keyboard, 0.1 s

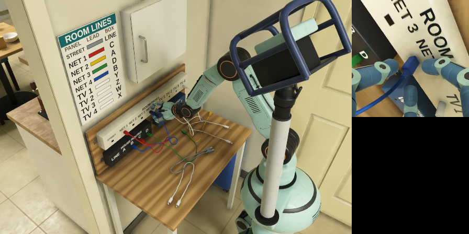R -112 985 1207, -70 50 51, 31 -42 85, 33, tips 0 -25 147, 21 12 147, -21 13 147. Base. Camera 1200, 0 64 76, 100 1 0

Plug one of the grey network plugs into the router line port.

> d9 r5 s6 k1 e2 j1
